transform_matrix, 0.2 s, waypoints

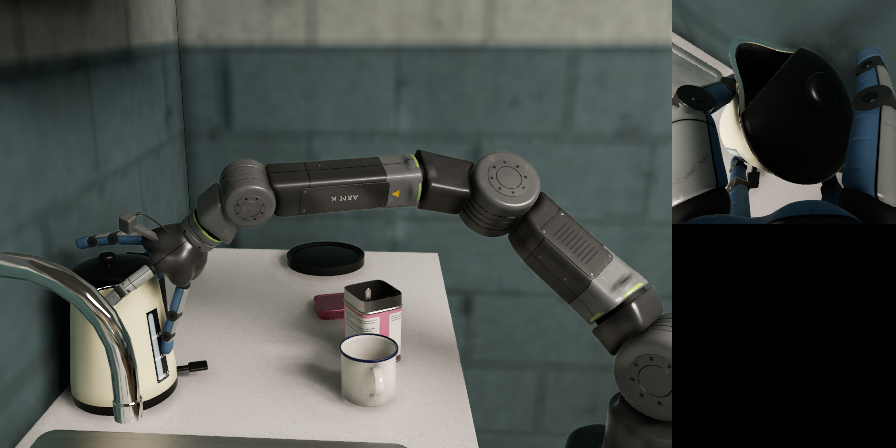R 757 233 156, 72 27 -64, 26 -96 -11, 118, tips 0 -66 147, 99 0 141, 0 68 147, -99 0 141. Camera 65 935 555, 42 -86 -29, -90 -44 0
matrix: 0.649 0.259 0.715 0.757 0.085 -0.959 0.270 0.233 0.756 -0.115 -0.644 0.156; gripper: 0.118; thumb: 0.000 -0.066 0.147; index: 0.099 0.000 0.141; middle: 0.000 0.068 0.147; ring: -0.099 0.000 0.141

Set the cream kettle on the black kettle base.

matrix: 0.647 0.260 0.717 0.753 0.083 -0.959 0.272 0.228 0.758 -0.116 -0.642 0.175; gripper: 0.103; thumb: 0.000 -0.040 0.145; index: 0.094 0.000 0.143; middle: 0.000 0.028 0.143; ring: -0.101 0.000 0.140
